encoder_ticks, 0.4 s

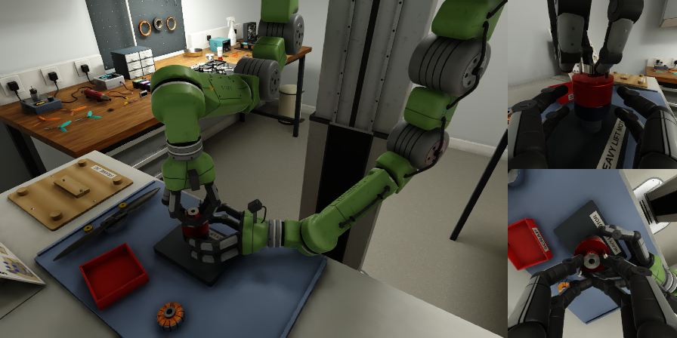R joints -9 -19 69 57 128 137 -10, 478 -136 134, 0 0 -100, -84 54 0, 19, tips 19 -18 146, 18 17 146, -18 5 142, -18 -6 142. L joints -27 2 -11 76 133 -45 -26, 466 -146 75, 51 -86 0, -86 -51 0, 71, tips 19 44 147, 18 -44 147, -18 -44 147, -18 44 147. Torso joints 830. Base. Camera 784 212 549, -69 -46 -56, -56 83 0
1947,1837,2834,2697,3502,3610,1931,19,19,-18,146,18,17,146,-18,5,142,-18,-6,142,1745,2074,1924,2912,3561,1534,1750,71,19,44,147,18,-44,147,-18,-44,147,-18,44,147,830,0,0,2048

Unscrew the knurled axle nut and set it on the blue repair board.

1940,1747,2950,2642,3541,3555,1344,4,19,-3,140,18,-5,136,-18,-5,137,-18,5,137,1745,2074,1924,2913,3561,1534,1750,72,19,44,147,18,-44,147,-18,-45,147,-18,45,147,830,0,0,2048
